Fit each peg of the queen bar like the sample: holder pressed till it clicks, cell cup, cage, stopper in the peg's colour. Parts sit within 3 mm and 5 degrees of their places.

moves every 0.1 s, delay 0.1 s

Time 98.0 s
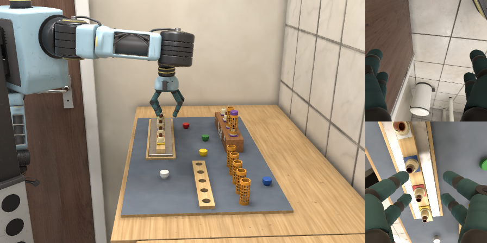C520 R487608585500600501599500489044t519470631i519530631m481530631r481470631e496540512 L321716612471595511509514401112t519566631i519434631m481434631r481566631e329592630

R528500437
R528500436
R528500436
R528500436
R528500437
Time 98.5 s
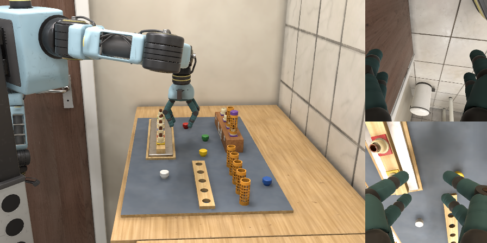C520 R499608561500600501599501489044t519470631i519530631m481531631r481470631e489538486 L321716612471595511509514401112t519566631i519434631m481434631r481566631e329592630

R529500437
R529500437
R528500437
R528499437
R527499437
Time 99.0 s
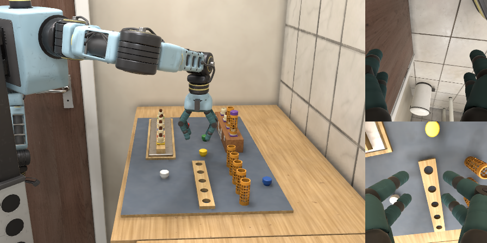C520 R512608534499600501599501489044t519470631i519530631m481531631r481470631e477534468 L321716612471595511509514401112t519566631i519434631m481434631r481566631e329592631

R528499437e480497482
R528500438e482499486
R528500438e486500490
R527500438e490500493
R528499438498500499500e494500496
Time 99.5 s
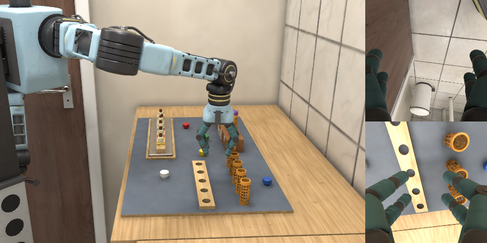C520 R526609504499600501599501489044t519470631i519530631m481531631r481470631e468533460 L321716612471595511509514401112t519566631i519434631m481434631r481566631e329592630

R528499439e499500499
R527500440e503502501
R526503444
R520508456
R514511470
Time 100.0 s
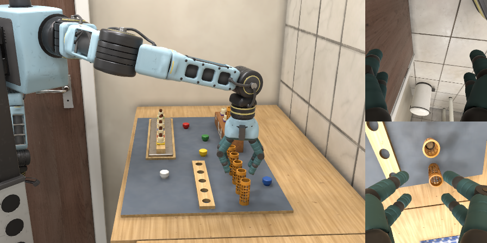C520 R539609478499600500599501489044t519470631i519530631m481531631r481470631e467533460 L321716612471595511509514401112t519566631i519434631m481434631r481566631e329592630

R506509485
hold
R499501500
hold
hold
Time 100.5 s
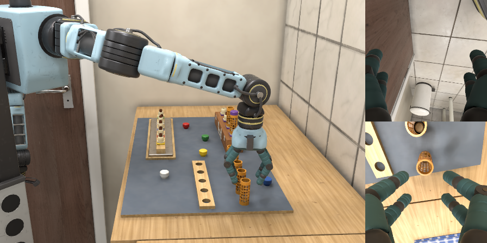C520 R541612472500600500599500489044t519470631i519530631m481531631r481470631e469534461 L321716612471595511509514401112t519566631i519434631m481434631r481566631e329592630

hold
hold
hold
R498499502
hold
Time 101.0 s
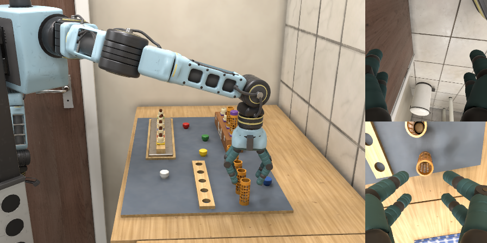C520 R541612473500600499599500489044t519470631i519530631m481531631r481470631e469534462 L321716612471595511509514401112t519566631i519434631m481434631r481566631e329592630

hold
hold
R498509501501500500500t500506500i500495500m500494500r500506500
R498518502t500512500i500489500m500488500r500512500
R498519503t500512500i500489500m500488500
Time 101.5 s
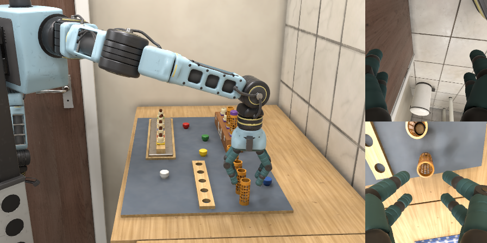C520 R541614473500600500599500489039t519473631i519528631m481528631r481473631e469534462 L321716612471595511509514401112t519566631i519434631m481434631r481566631e329592630

R499512502t500503499i500496499m500495499r500505499
Rt500506498i500491498m500490497r500510497
Rt500509497i500486496m500487495r500514495
Rm500488496r500512496
R499498500m500493498r500507498
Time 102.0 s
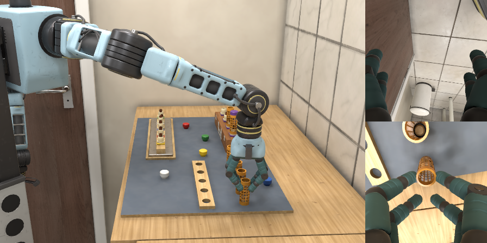C520 R541618474500600500599500489020t519482630i519519630m481512628r481489628e471534463 L321716612471595511509514401112t519566631i519434631m481434631r481566631e329592630

R499493500
R499485500
R498476500
R497469501
R494462507
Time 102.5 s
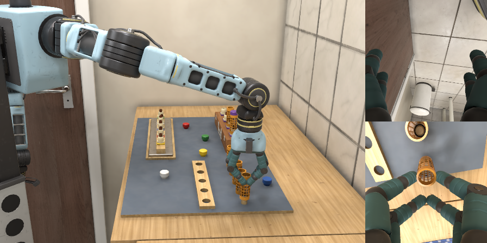C520 R541613474500600500599500489020t519482630i519519630m481508627r481493627e470534462 L321716612471595511509514401112t519566631i519434631m481434631r481566631e329592630

R488458514
R479462528e483497489
R469470541e482498489
R463481551e484498491
R460489554e489498494
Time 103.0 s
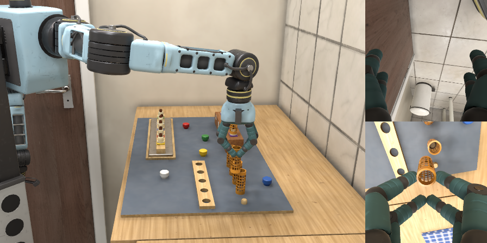C520 R534598484500600500599500489020t519482630i519519630m481508627r481493627e463532457 L321716612471595511509514401112t519566631i519434631m481434631r481566631e329592630

R459495556e493500496
R458498556
R458499557
R458499557
R458498557
